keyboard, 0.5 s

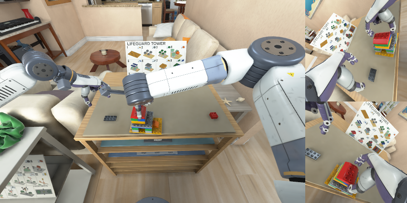R -51 384 338, -2 100 0, 7 0 100, 72, tips 15 3 124, 24 90 125, 6 89 125, -10 41 62, -22 40 55. L -243 356 374, 0 100 0, -70 0 -71, 71, tips 15 -4 124, 24 -90 125, 6 -90 125, -10 -40 66, -21 -39 59. Base. Head 0 45. Camera 521, 0 71 71, 100 0 0

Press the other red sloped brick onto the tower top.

R> d5 r8 w38 e1 l1 x1 ring 0 0 3 little 0 -1 3 L> x1
